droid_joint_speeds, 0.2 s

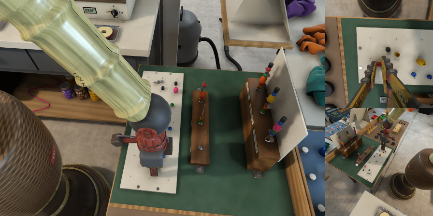R joints 14 16 37 97 0 29 -4, 526 -126 23, 0 0 -100, 18 98 0, 13. Torso joints 257. Camera 514 -365 665, 9 57 -82, 99 -16 -1

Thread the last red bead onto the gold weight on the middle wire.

[0.00, 0.00, 0.00, 0.00, 0.00, 0.00, 0.00, 0.94, 0.000]
